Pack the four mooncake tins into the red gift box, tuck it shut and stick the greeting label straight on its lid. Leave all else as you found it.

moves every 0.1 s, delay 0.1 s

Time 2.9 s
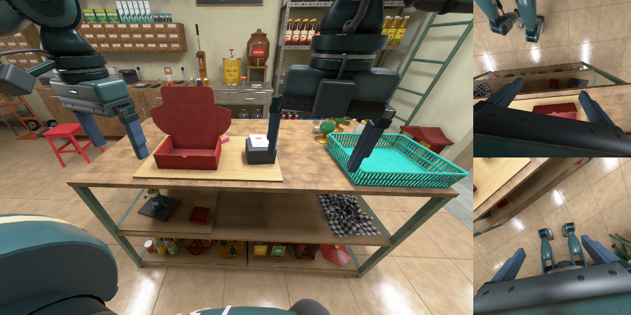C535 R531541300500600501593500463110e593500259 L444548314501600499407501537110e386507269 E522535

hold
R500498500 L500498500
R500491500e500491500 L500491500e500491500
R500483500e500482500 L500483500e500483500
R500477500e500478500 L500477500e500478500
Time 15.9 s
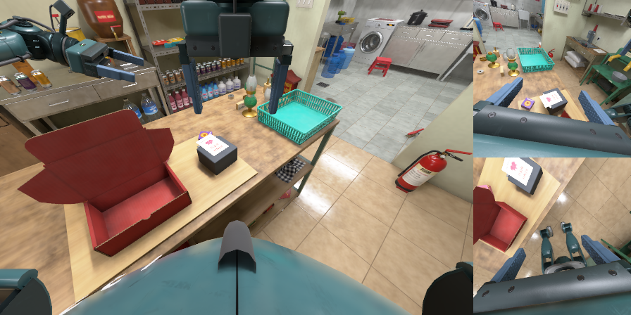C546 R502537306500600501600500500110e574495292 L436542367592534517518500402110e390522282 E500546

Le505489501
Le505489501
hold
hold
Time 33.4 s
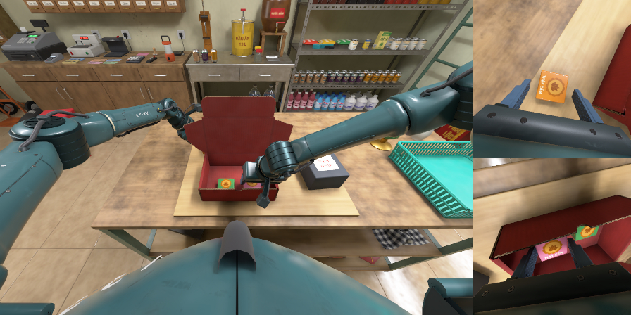C546 R515617327480591537402481493059e590527300 L470622379548587515531500405082e418552303 E500546

R500511499 L502510501
hold
hold
R500500500499500500513 L500500500500500500460
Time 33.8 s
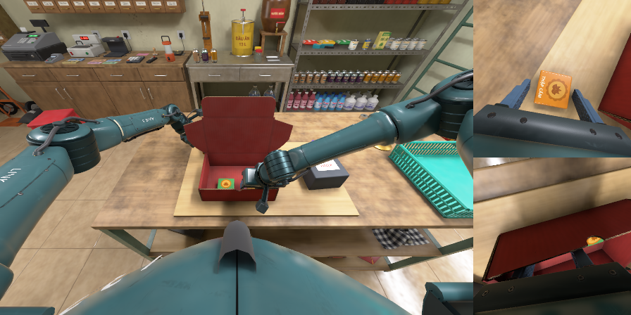C546 R515621327479591537402481492059e590532302 L471626379548586516531500405082e421555303 E500546

L500500500500500500460
L500500500500500500460
L500500499500500500460
L500500500500500500460
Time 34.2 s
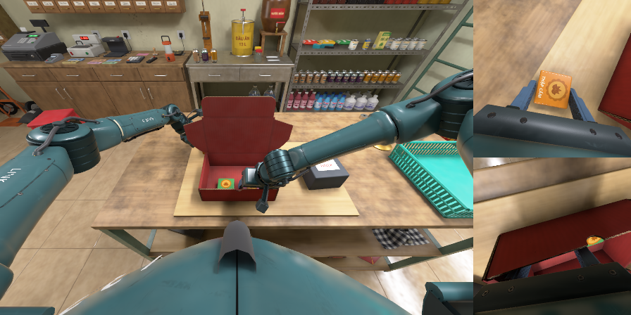C546 R515621327479591536402481493072e590532302 L471626379548586516531500405058e421555303 E500546

L500500500500500500490
L500500500500500500490
L500500500500500500490
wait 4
R500486500 L497486499
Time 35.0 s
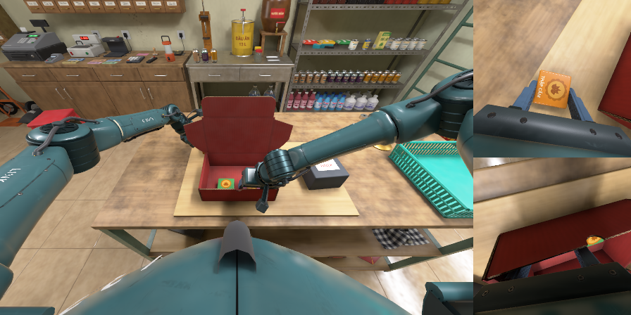C546 R515621327479591536402481493072e590532302 L471626379548586516531500405057e421555303 E500546

R502471501500498500500e507477493 L490473496500499500500
R510458503499493499500e516464485 L473471489501492500500
R520454505497486498500 L458479482502485499500
R528463508496480497500 L454487479502482499500
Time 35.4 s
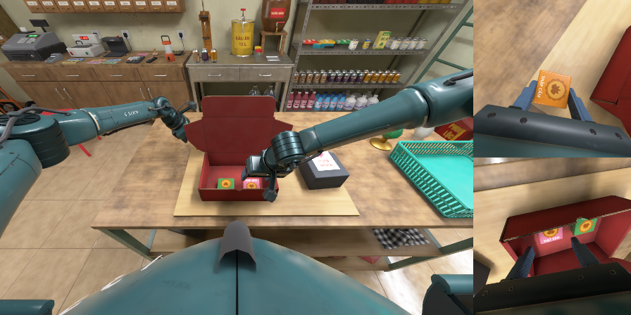C546 R518607328478592534403482485072e593522298 L463616376546587521539501408057e411549300 E500546

R533476509495476497500e534495476 L458494478502482499500
R537482510495473496500e535515479 L465495476502481499500
R540482511496471495500e533526481 L476491467500479499500
R542482511497470494500e524524485 L488487459499478498500
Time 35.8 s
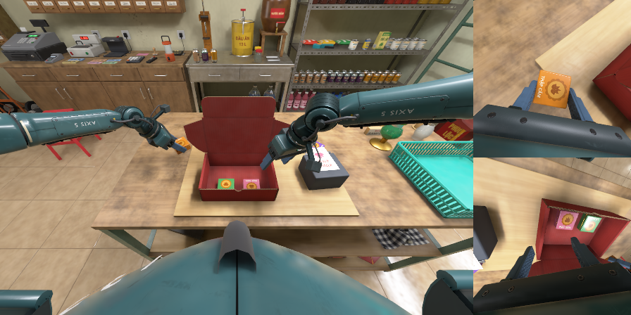C546 R533596332474595518414485452072e608519287 L445613365538585536564504424057e391541286 E500546

R544482512497469493500 L507484457498479498500e480485474
R545483513497468492500 L525483458496481498500
R544487517498467492500 L539483464496481498500
R543493522499466491500 L549485470497479498500
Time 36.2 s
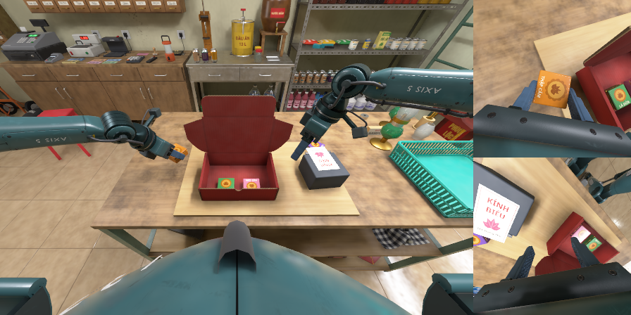C546 R553588337479598502443489418072e615525282 L450606347527586544585500447057e382533276 E500546

R539502526500465490500 L556490481497478499500
R534508530501464490500e483500517 L559496493498478499500
R530515534502464490500 L559500502499479499500
R528520537503465489500 L557502507499480500500e565502542
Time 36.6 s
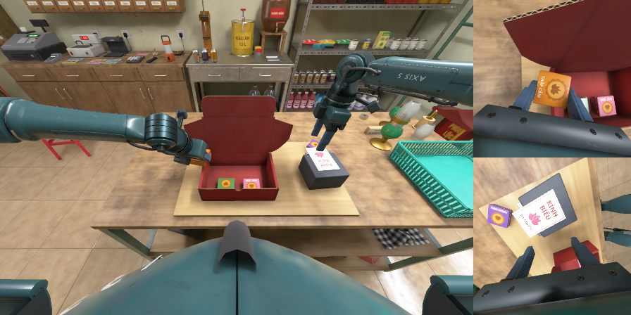C546 R569589349494600494491494401072e611526287 L474602340512586549597499477057e395531290 E500546

R526523539504465489500 L546503506499484500500e558501530
R524524539505465490500 L532502504500489500500e540502517
R523523538508465490500 L517500502500494500500
R522521537509466491500
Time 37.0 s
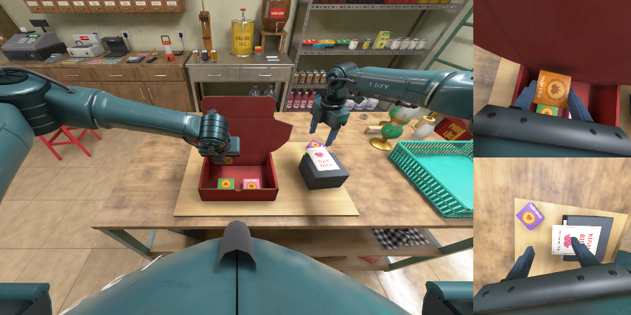C546 R580599365511599501542496409072e602531295 L491603343501587550600500499057e419532304 E500546

R518517531509471493500
R513513523507479495500
R507507513505488497500 L500500500
R502503505503495498500
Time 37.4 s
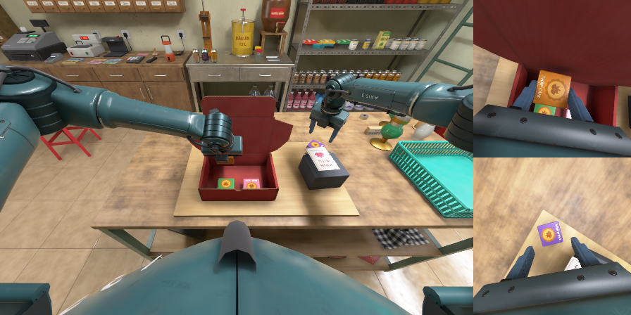C546 R587605377516597516572499430072e599536297 L492603343500587550600500500057e421532304 E500546

hold
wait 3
R499500500
hold
hold
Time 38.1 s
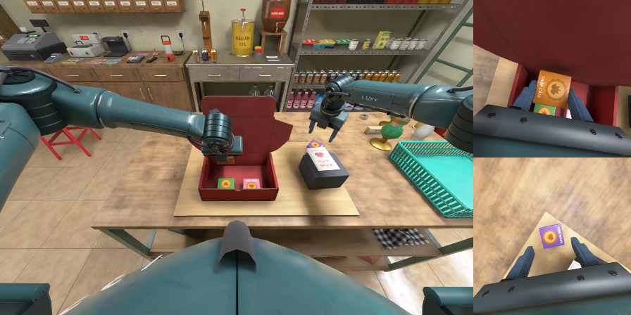C546 R588606377517597518573500432072e599536297 L492603343500587550600500499057e421532304 E500546

hold
R501513502500500500510 L500514500
R502526504 L500529500500499500500
R503533504500501500500 L499539500
R503533504 L499541500
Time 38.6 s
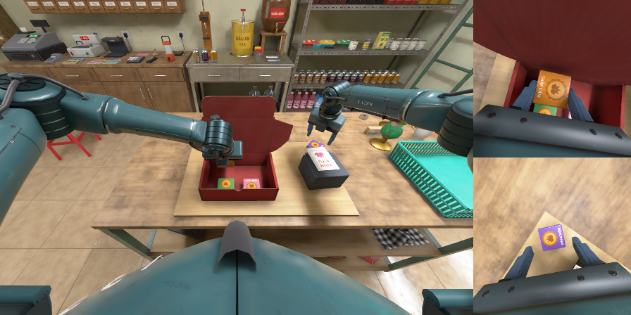C546 R588611378517597518573500432081e598540298 L492610343500587550600500500057e422536305 E500546

R502528503 L500534499
R502520502 L500523499e505510501
R501510500 L500511499e504502501
R500503500 L500503500e500501500
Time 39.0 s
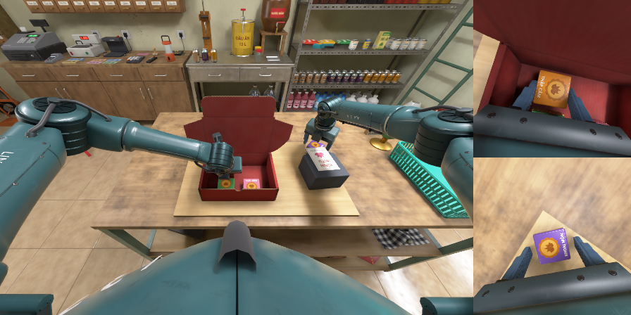C546 R589624379517597518573500431082e594547300 L492624343500587550600500500057e424545305 E500546

hold
hold
R500500500500500500460 L500501500500500500515
R500500500500500500460
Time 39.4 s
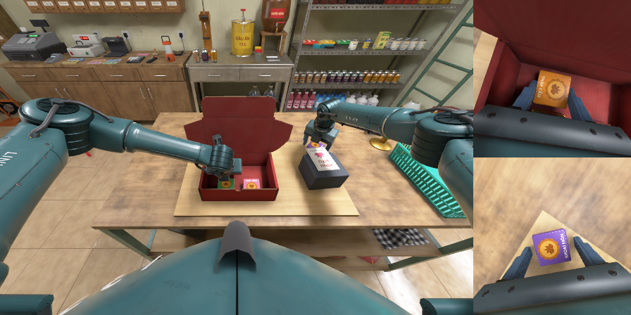C546 R589624379517597518573500431082e594547300 L492625343500586550600500500057e425545306 E500546

R500500500500500500460
R500500500500500500460
R500500500500500500460
R500500500500500500490
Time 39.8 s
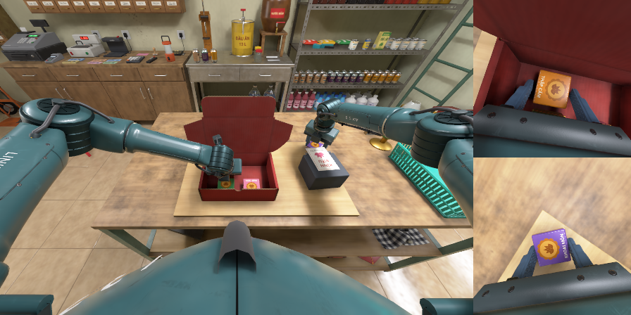C546 R589624379517597518573500431058e594547300 L492625343500586550600500500072e425545306 E500546

R500500500500500500490
R500500500500500500490
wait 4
R499486499 L500487500
R496471496500499500500 L500473499
R489459487501494499500 L498459495499500497500
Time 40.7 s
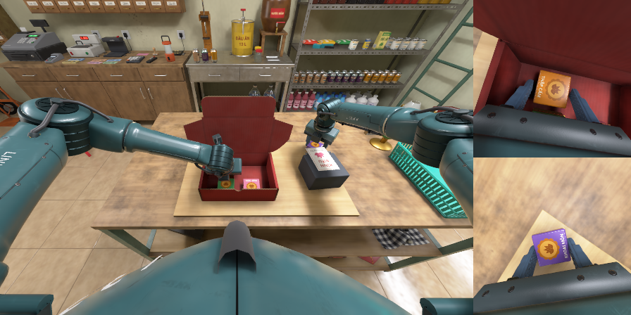C546 R589622379517597518573500431057e595546299 L492623343500586550600500500072e424544305 E500546

R481455478502489497500 L494452490496500493500e473473490
R474457470503485497500e525466480 L486456480492500484500e454479481
R468462464502482498500 L480464472488499476500
R465471456500480500500 L478468477483497474500
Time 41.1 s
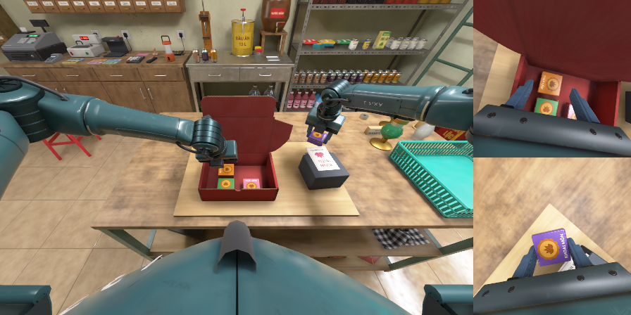C546 R581604371517595525582500443057e605532293 L489605338511589545599488501072e411534301 E500546

R463477454498478502500 L480467489479496474500
R460485456496479503500 L483466499478495474500
R454491460496480503500 L483466503478494474500
R446499470497483502500e487493510 L482467506479492474500
